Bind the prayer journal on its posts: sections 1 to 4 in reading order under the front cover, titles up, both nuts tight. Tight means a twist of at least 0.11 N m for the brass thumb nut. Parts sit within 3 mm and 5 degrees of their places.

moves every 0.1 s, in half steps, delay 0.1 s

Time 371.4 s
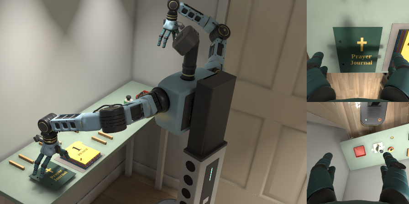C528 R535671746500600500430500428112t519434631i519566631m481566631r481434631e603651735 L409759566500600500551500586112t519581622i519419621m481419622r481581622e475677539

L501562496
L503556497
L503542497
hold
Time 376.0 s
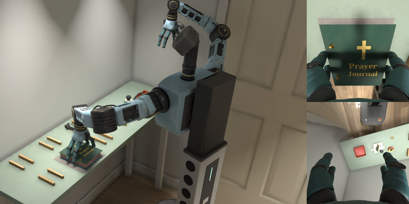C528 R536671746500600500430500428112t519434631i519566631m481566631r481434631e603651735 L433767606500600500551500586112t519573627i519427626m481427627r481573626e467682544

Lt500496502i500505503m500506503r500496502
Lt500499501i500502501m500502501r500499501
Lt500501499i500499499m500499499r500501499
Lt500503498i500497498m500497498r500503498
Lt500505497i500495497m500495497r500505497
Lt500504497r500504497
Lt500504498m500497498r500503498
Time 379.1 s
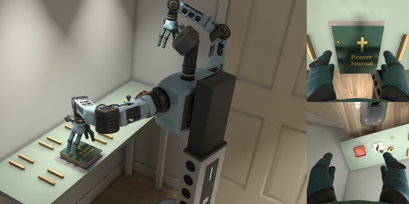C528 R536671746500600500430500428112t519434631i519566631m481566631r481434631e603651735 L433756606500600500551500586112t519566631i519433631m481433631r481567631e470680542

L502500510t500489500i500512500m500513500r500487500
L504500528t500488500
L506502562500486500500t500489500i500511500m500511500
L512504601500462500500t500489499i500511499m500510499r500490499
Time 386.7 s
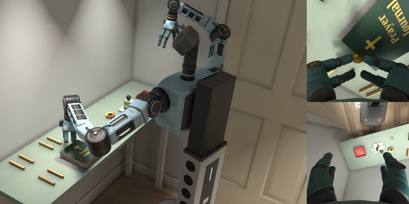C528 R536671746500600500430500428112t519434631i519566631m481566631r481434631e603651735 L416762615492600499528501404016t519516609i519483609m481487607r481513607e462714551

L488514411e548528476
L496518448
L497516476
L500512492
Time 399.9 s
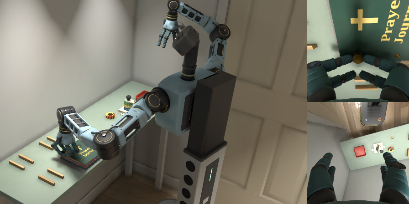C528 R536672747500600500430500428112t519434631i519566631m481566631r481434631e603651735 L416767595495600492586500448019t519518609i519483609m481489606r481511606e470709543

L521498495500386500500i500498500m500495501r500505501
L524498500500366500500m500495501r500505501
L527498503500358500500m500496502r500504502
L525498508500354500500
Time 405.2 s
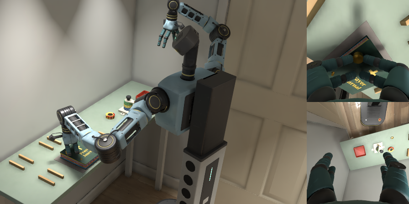C528 R535671746500600500430500428112t519434631i519566631m481566631r481434631e603651735 L424768601509600502476500597016t519516609i519484608m481489605r481511606e471714544

L496500475499652501500
L490500478500652503500
L488500481500652500500
L483498483500652500500e496480496
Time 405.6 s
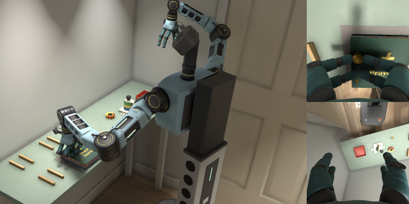C528 R536671746500600500430500428112t519434631i519566631m481566631r481434631e603651735 L423768597507600495558500581016t519516609i519484609m481489606r481511606e471711543

L481498488499652501500
L478498494499652501500t500498499r500500501e499496499
L477498498499652501500
L479500503500644500500
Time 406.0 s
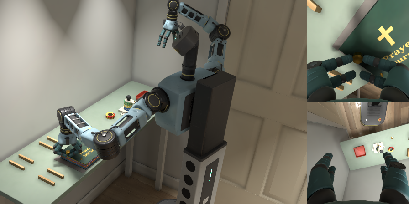C528 R536672747500600500430500428112t519434631i519566631m481566631r481434631e603651735 L419768595501600491600500509016t519516609i519483609m481489606r481511606e470709542

L486500504500604500500r500501500
L493498502499558501500
Li500505497
hold
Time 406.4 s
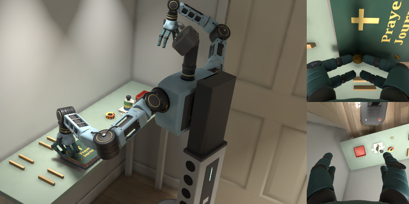C528 R536671747500600500430500428112t519434631i519566631m481566631r481434631e603651735 L416768595496600492585499447016t519516609i519483609m481489606r481512606e470709543

L501500499501502501500
Li500506496r500499500
hold
hold
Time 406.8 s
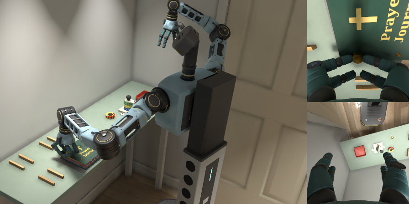C528 R536671747500600500430500428112t519434631i519566631m481566631r481434631e603651735 L416768595495600493583500445016t519516609i519484609m481489606r481512606e470709542

L504498498500496500500t500499499i500503498
L504496498500488500500t500499500i500500501r500501500
L508494497500464500500t500502500i500498500m500498500r500503500
L512494495500434500500t500504500i500496500m500495500r500505500
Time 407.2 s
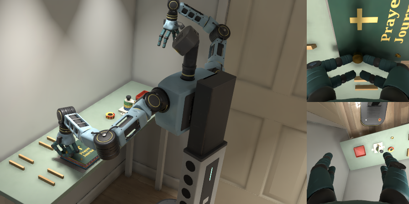C528 R536672747500600500430500428112t519434631i519566631m481566631r481434631e603651735 L416767595495600492585500448017t519516609i519483609m481489606r481512606e470709542

L518496495500400500500
L522498496500376500500r500503500
L524498500500362500500m500496501r500503501
L526498504500356500500m500496502r500503502
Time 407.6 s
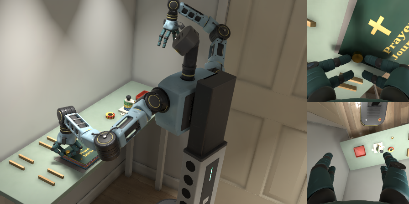C528 R536671746500600500430500428112t519434631i519566631m481566631r481434631e603651735 L419767595500600491600500501025t519520609i519479609m481484606r481516606e471710543

L525498508500354500500r500503502
L522498514500352500500
L519498517500352500500m500498501r500502501e502512504
L514500520500352500500
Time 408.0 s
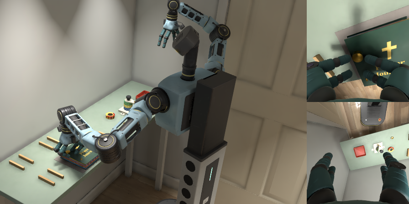C528 R536671746500600500430500428112t519434631i519566631m481566631r481434631e603651735 L423767596506600494567500574025t519520609i519479609m481481608r481519608e471714543

L508498524500352500500
L504498525501352499500
L500498524501352499500
L494500522500352500500
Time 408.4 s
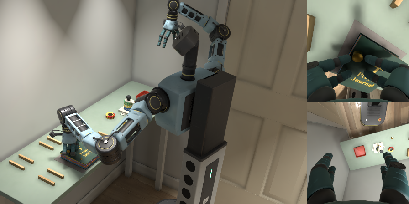C528 R536671746500600500430500428112t519434631i519566631m481566631r481434631e603651735 L424767600509600501490500600025t519520609i519479609m481479609r481520609e472716544

L490500520500352500500
L485498516500352500500
L482498514500352500500
L481498510500352500500
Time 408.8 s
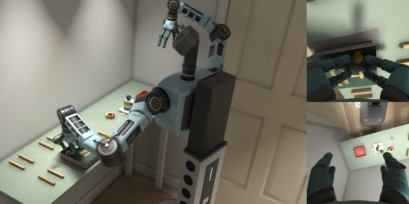C528 R536671746500600500430500428112t519434631i519566631m481566631r481434631e603651735 L422767604505600507419500559025t519520609i519479609m481479609r481520609e473721546

L479498505500352500500
L479498500500354500500
L478498494500354500500
L480500490500352500500
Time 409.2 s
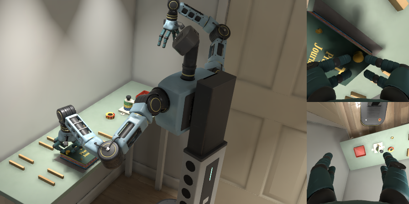C528 R536671746500600500430500428112t519434631i519566631m481566631r481434631e603651735 L418767605499600509402500480025t519520609i519479609m481479609r481520609e473725548

L481500486500352500500e503514508
L486500482500352500500e502506504
L490498478500352500500e498494496
L494498476500352500500e500504503
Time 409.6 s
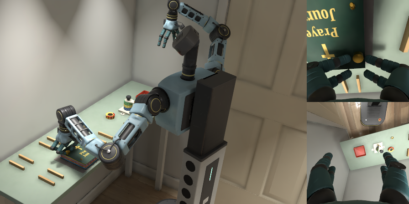C528 R536671746500600500430500428112t519434631i519566631m481566631r481434631e603651735 L415767602493600505449500414025t519520609i519479609m481479609r481520609e474728550

L499498475500352500500
L503498476500360500500
L505500483500400500500
L505498491499444501500
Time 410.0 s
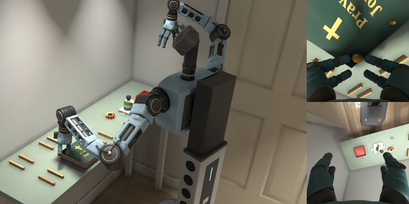C528 R536671746500600500430500428112t519434631i519566631m481566631r481434631e603651735 L414767598492600498528500404025t519520609i519479609m481479609r481520609e475730551

hold
hold
L503498500500500500500
hold
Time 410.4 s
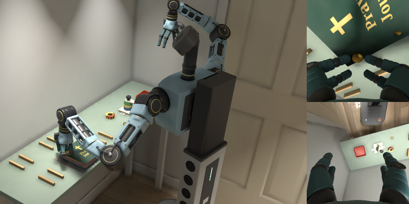C528 R536671746500600500430500428112t519434631i519566631m481566631r481434631e603651735 L415767597492600496543500410025t519520609i519479609m481479609r481520609e475732552

L501500501t500495500i500505500m500505500r500495500
L501504501500504500500
L500504503500512500500t500495500i500505500r500495500
L500502503500526500500t500500499i500501499m500500499r500499499
L499502510500554500500t500499498i500503497m500502498r500498498
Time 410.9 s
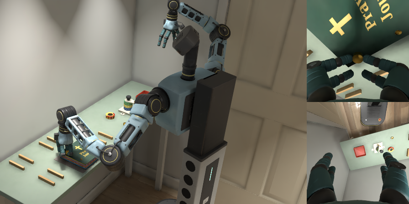C528 R536671746500600500430500428112t519434631i519566631m481566631r481434631e603651735 L415767598492600496539500408017t519516609i519483609m481484609r481516609e475732552

L499502516500592500500t500497497i500506496m500504497r500496497
L501500520500624500500
L504498522500642500500t500496498m500504498r500496498
L508498524501648501500t500496499
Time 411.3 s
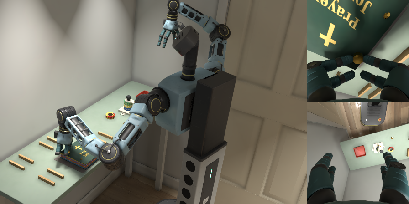C528 R536671746500600500430500428112t519434631i519566631m481566631r481434631e603651735 L414768600492600501489500401016t519516608i519484608m481487606r481512606e474729550

L514498523501650501500m500502500
L520498520501652501500
L524500516500652500500
L526500510500652500500
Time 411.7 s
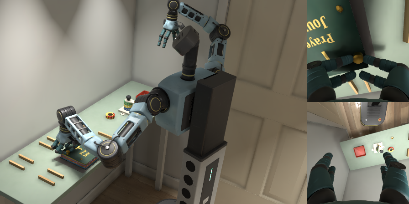C528 R536671746500600500430500428112t519434631i519566631m481566631r481434631e603651735 L416768604495600507418500443016t519516608i519484608m481489606r481510605e473723547

L527500505500652500500
L528498498500650500500
L527498494501650501500
L525498490501650501500
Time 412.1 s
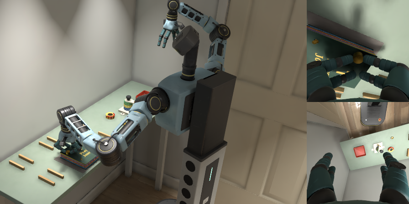C528 R536671746500600500430500428112t519434631i519566631m481566631r481434631e603651735 L420768605502600508403500525016t519516608i519484608m481489606r481510605e472719545

L523500486500652500500
L520500480500652500500
L514500478500652500500
L510500477500650500500
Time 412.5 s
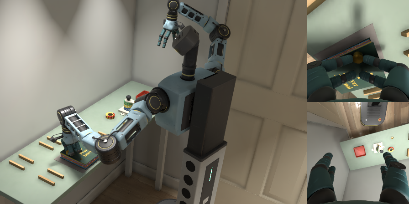C528 R536671746500600500430500428112t519434631i519566631m481566631r481434631e603651735 L423768602508600504455500589016t519516608i519484608m481489606r481510605e471716544

L504498474500650500500
L499500475499652501500
L494500476499652501500
L489498479499652501500
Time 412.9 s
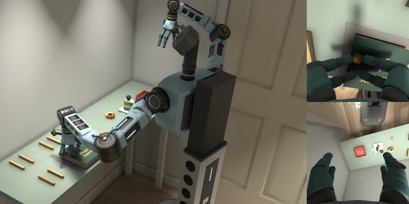C528 R536671746500600500430500428112t519434631i519566631m481566631r481434631e603651735 L424768598508600497538500593016t519516608i519484608m481489606r481510605e471713543

L485498481500652500500
L481500486500652500500m500499501r500501501
L480500490500652500500i500505498e494480498
L477498496499650501500e496488499
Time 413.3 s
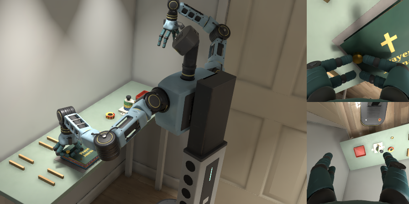C528 R536671746500600500430500428112t519434631i519566631m481566631r481434631e603651735 L421768595503600492595499532016t519516608i519483608m481489606r481511606e470710543

L477498501499650501500e497496500
L482500505501626501500e501506501
L489500503500580500500e499502501
L496500502500538500500
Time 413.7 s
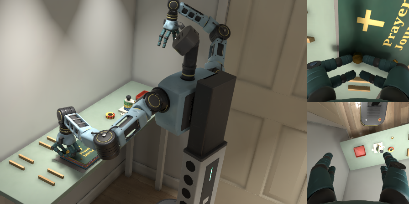C528 R536671746500600500430500428112t519434631i519566631m481566631r481434631e603651735 L417768595496600492589500455016t519515608i519483609m481489606r481511606e470709543

hold
hold
hold
L503498500500496500500t500498499i500504498
L504496498500488500500t500499500i500501500
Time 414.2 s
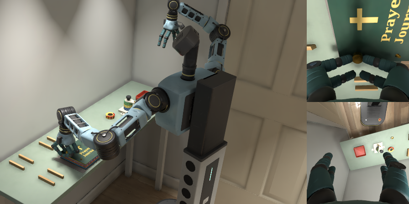C528 R536671747500600500430500428112t519434631i519566631m481566631r481434631e603651735 L416768595496600492584500446016t519515608i519483609m481489606r481511606e470709543

L508494497500464500500t500501500i500499500m500499500r500501500
L512494495500434500500t500503500i500497500m500497500r500503500
L518494495500402500500t500504499i500496499m500495500r500505500
L522496496500376500500m500496500r500504500
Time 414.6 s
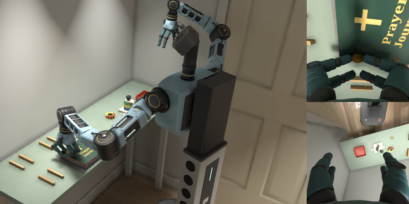C528 R536671746500600500430500428112t519434631i519566631m481566631r481434631e603651735 L417767595497600492592500461019t519517609i519481609m481488607r481512606e470710543

L524498500500362500500t500501500i500499500m500495501r500505501
L526498504500356500500t500501501m500496502r500504502
L523498510500354500500r500504502
L522498514500354500500m500498502
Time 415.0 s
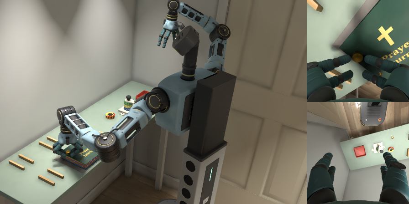C528 R536671746500600500430500428112t519434631i519566631m481566631r481434631e603651735 L421767595503600492595500532025t519520608i519479609m481482607r481518607e471713543

L518500519500354500500m500498501r500502501e500514506
L514498520499354499500
L510498522499354499500
L504498522500354500500
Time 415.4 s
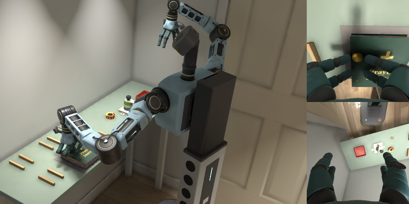C528 R536671746500600500430500428112t519434631i519566631m481566631r481434631e603651735 L424767598508600497540500591025t519520609i519479609m481480609r481520608e472716544

L500500524500354500500
L496500523500354500500
L490498520500354500500
L485498516500354500500
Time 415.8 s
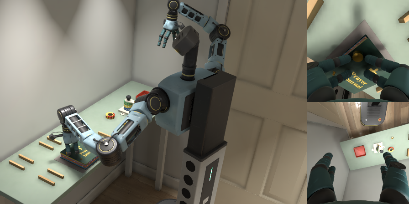C528 R536671746500600500430500428112t519434631i519566631m481566631r481434631e603651735 L424767602508600503460500592025t519520609i519479609m481480609r481520609e472719545

L482498514500354500500
L481498510500354500500
L479498505500354500500
L479500500500354500500
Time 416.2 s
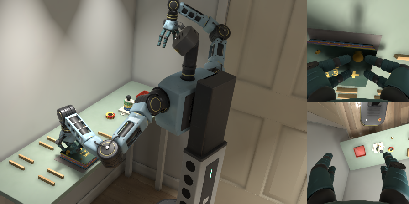C528 R536671746500600500430500428112t519434631i519566631m481566631r481434631e603651735 L421767605503600508405500533025t519520609i519479609m481480609r481520609e473724547

L478500494500354500500e503514508
L478498491501354501500e503512508
L481498486501354501500e502510507
L485498484500354500500e500504503
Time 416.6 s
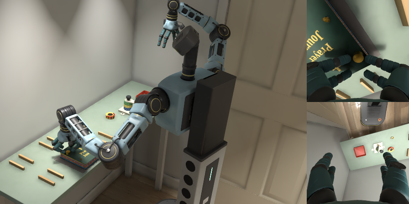C528 R536671746500600500430500428112t519434631i519566631m481566631r481434631e603651735 L417767604496600508412500453025t519520609i519479609m481480609r481520609e474727549

L489498479500354500500e499502501
L494498476500354500500e497494497
L499500475500352500500e501504501
L503498476500360500500
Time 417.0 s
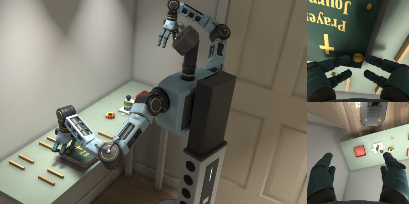C528 R536672747500600500430500428112t519434631i519566631m481566631r481434631e603651735 L414767601492600502475500403025t519520609i519479609m481480609r481520609e474728549

L505498483500400500500
L505498491500444500500
hold
hold
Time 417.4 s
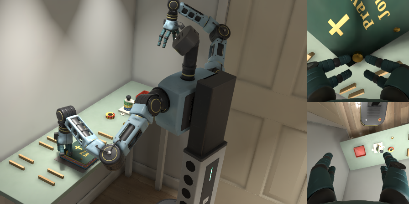C528 R536671746500600500430500428112t519434631i519566631m481566631r481434631e603651735 L414767598492600497537500407025t519520609i519479609m481480609r481520609e475730551

hold
L501500499
L501502499500502500500t500495500i500505500m500505500r500496500
L503504500500504500500
L503504503500512500500t500495500i500505500m500505500r500495500
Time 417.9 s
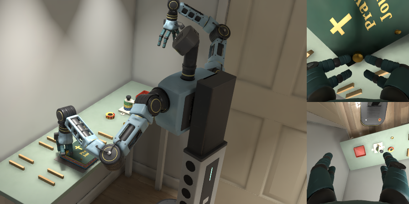C528 R536671746500600500430500428112t519434631i519566631m481566631r481434631e603651735 L414767598492600497540500408023t519519609i519480609m481480609r481520609e475730551

L502502504500526500500t500500499i500501499m500501499r500499499
L499502510500554500500t500499498i500503498m500502498r500498498
L499500516499592501500t500497497i500505496m500504496r500496497
L501500520499622501500i500506496
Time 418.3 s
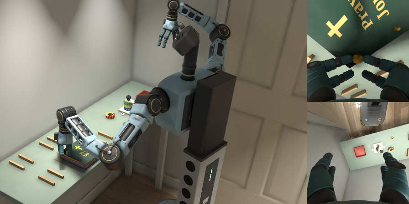C528 R536671746500600500430500428112t519434631i519566631m481566631r481434631e603651735 L414768598492600498527500404018t519517608i519483609m481485608r481516608e475730550

L504500522500640500500t500496498m500504498r500496498
L510498522500646500500i500505498
L515498522501648501500r500499500
L519498517501648501500
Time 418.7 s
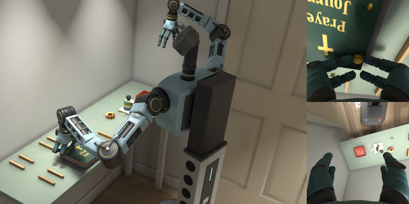C528 R536671746500600500430500428112t519434631i519566631m481566631r481434631e603651735 L415768602492600503457500410016t519516608i519484608m481489605r481512605e473724547

L522498514501648501500
L526498510500650500500
L527498505500650500500
L528500501500650500500
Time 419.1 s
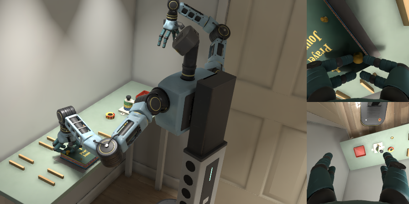C528 R536671746500600500430500428112t519434631i519566631m481566631r481434631e603651735 L418768605498600509404500472016t519516608i519484608m481490605r481511606e472720546

L527500494500648500500
L525498490501648501500
L522498485501648501500
L519498482500648500500
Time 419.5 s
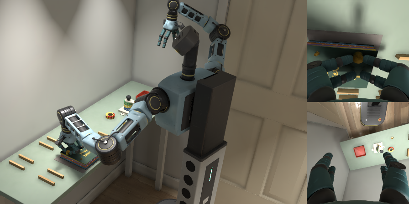C528 R536671746500600500430500428112t519434631i519566631m481566631r481434631e603651735 L422768604505600507415500553016t519516608i519484608m481490605r481511606e472717544

L514500478499648501500
L510500477499648501500
L504500474500650500500
L499498475500650500500
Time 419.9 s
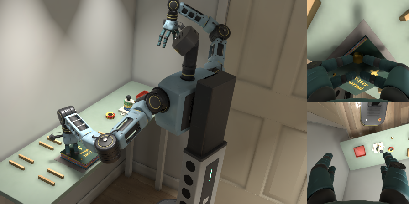C528 R536671746500600500430500428112t519434631i519566631m481566631r481434631e603651735 L424768601509600501483500599016t519516608i519484608m481490605r481511606e471714544

L494498476500650500500
L489498479500648500500e497480495
L485500481500648500500e494480498
L485500487500624500500e494480498
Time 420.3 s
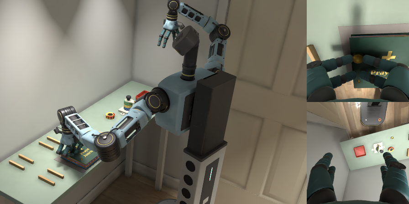C528 R536671747500600500430500428112t519434631i519566631m481566631r481434631e603651735 L423768597507600495563500578016t519516608i519484608m481490605r481511606e471711543

L491498492500580500500
Lt500496499i500506496m500500501
hold
hold
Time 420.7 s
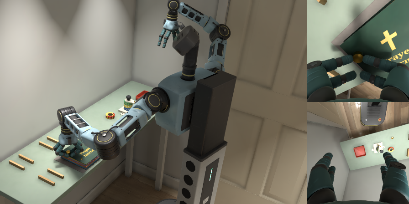C528 R536671746500600500430500428112t519434631i519566631m481566631r481434631e603651735 L421768595503600492594500534016t519516608i519484608m481490605r481511606e470709542

L501500501
Lt500498499i500503498m500499500
Lt500499500i500501499
Lt500501500i500499500r500501500
L501498499t500503500i500497500m500497500r500503500
L503498500500496500500t500504500i500497500m500496500r500504500
L506496500500478500500i500497500
L509494502500454500500t500501500i500499500m500496501r500504501
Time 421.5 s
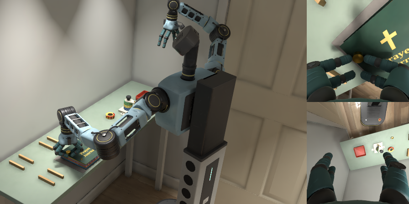C528 R536672747500600500430500428112t519434631i519566631m481566631r481434631e603651735 L421768595503600492594500534022t519519609i519481609m481487606r481514606e470709543

L513494506500418500500m500495502r500504502
L516496512500390500500r500504502
L517498517500372500500m500497502r500503502
L515498519500366500500m500498501
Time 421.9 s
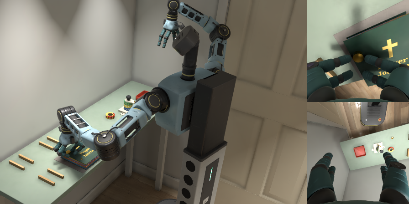C528 R536671746500600500430500428112t519434631i519566631m481566631r481434631e603651735 L422767596506600494575500566024t519520609i519480609m481482607r481518607e470710543

L511498521500364500500m500498501r500502501
L505498521500362500500r500501501e500508503
L501500523500362500500e500510503
L497500521500362500500t500501500
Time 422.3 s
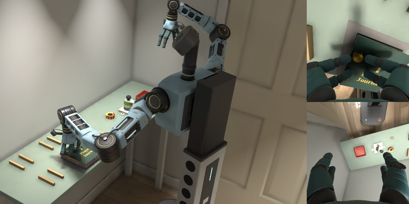C528 R536671746500600500430500428112t519434631i519566631m481566631r481434631e603651735 L424767600509600499509500600024t519520609i519480609m481480609r481520608e471713543

L493498520500362500500
L490498518500362500500
L487498515500362500500
L484498512500362500500
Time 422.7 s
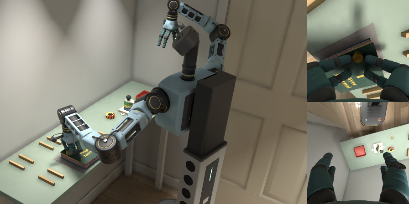C528 R536671746500600500430500428112t519434631i519566631m481566631r481434631e603651735 L423767603507600505436500577025t519521609i519480609m481479609r481520609e471715544

L482500508500362500500
L480500504500370500500
L485502502501406501500
L494504500
